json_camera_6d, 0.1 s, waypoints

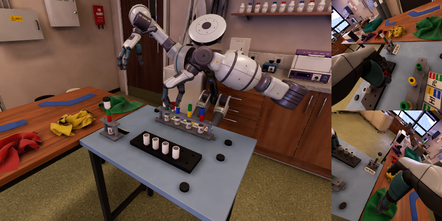R -190 -265 1027, -1 90 45, -59 35 -73, 119, tips 21 -14 152, 30 130 154, 6 130 155. L 36 -34 855, -1 89 46, 97 -10 22, 9, tips 21 -42 153, 34 -70 154, 9 -72 154. Camera 1374, 1 -90 -45
{"right": {"position": [-0.190, -0.265, 1.027], "rotation": [0.809, 0.270, -0.523, -0.588, 0.354, -0.727], "gripper": 0.119, "thumb": [0.021, -0.014, 0.152], "index": [0.030, 0.130, 0.154], "middle": [0.006, 0.130, 0.155]}, "left": {"position": [0.036, -0.034, 0.855], "rotation": [-0.246, -0.445, 0.861, 0.969, -0.101, 0.224], "gripper": 0.009, "thumb": [0.021, -0.042, 0.153], "index": [0.034, -0.070, 0.154], "middle": [0.009, -0.072, 0.154]}}

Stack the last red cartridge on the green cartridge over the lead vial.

{"right": {"position": [-0.190, -0.264, 1.027], "rotation": [0.808, 0.270, -0.523, -0.588, 0.353, -0.727], "gripper": 0.119, "thumb": [0.021, -0.014, 0.152], "index": [0.030, 0.130, 0.154], "middle": [0.006, 0.130, 0.155]}, "left": {"position": [0.017, -0.081, 0.930], "rotation": [-0.240, -0.452, 0.859, 0.971, -0.101, 0.218], "gripper": 0.000, "thumb": [0.023, -0.056, 0.148], "index": [0.033, -0.063, 0.152], "middle": [0.008, -0.065, 0.151]}}
